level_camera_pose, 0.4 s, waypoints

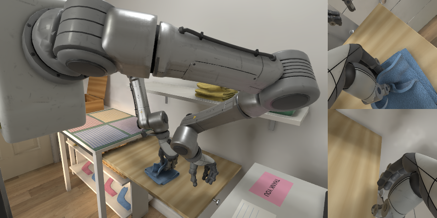R 156 483 634, 0 100 0, 86 0 52, 39, tips 14 23 134, 25 78 135, 6 79 135, -11 79 132. L 15 526 795, -14 94 31, -67 -32 67, 2, tips 18 -45 132, 24 -63 135, 7 -63 135, -11 -59 131. Base. Camera 1299, 1 29 96, 100 -2 0
R539621408500600500586500552039t500500500i500500500m500500500r500500500 L504632449486594531433468567002t500500500i500500500m500500500r500500500 B500500500

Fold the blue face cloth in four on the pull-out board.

Rr500499500 L504632448485594531431468565000t501485494i499510496m500505498
